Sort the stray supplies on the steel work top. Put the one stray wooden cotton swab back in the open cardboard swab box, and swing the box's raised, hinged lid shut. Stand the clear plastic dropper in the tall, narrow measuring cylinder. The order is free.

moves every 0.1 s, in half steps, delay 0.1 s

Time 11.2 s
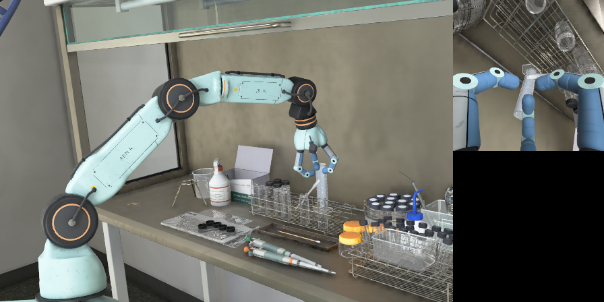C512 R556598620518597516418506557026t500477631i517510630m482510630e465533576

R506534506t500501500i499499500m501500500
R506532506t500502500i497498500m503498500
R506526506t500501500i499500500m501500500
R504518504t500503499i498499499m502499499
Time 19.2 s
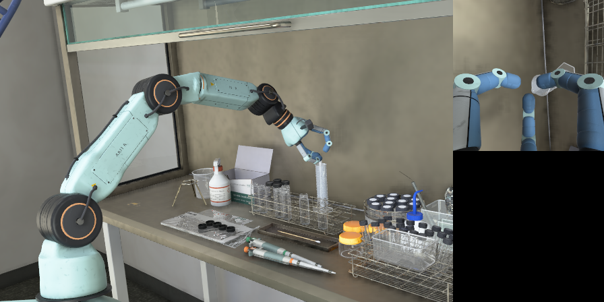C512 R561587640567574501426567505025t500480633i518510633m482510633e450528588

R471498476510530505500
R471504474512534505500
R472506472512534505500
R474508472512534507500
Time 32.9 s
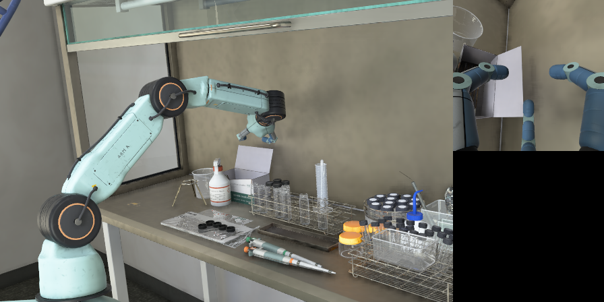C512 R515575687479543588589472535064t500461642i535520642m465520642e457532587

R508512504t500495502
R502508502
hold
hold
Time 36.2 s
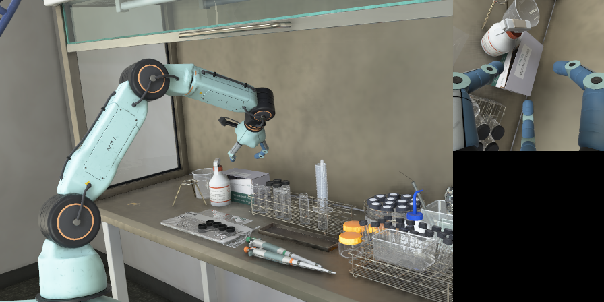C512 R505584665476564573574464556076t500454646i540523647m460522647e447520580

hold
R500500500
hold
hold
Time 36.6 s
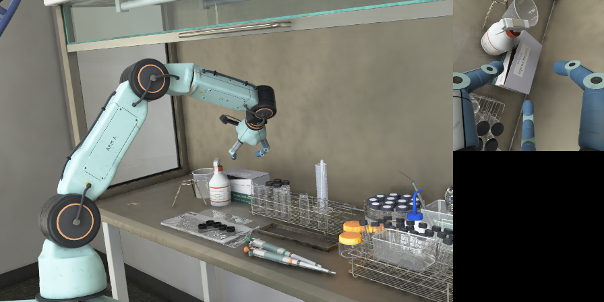C512 R506583665476564573574464556076t500454646i540523647m460523647e447520579

hold
hold
hold
hold
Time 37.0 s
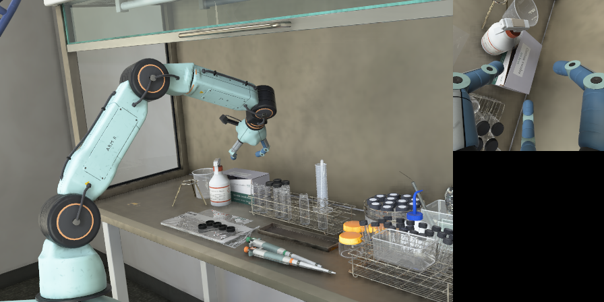C512 R506583665476564573574464556076t500454646i540523647m460523647e447520579

done
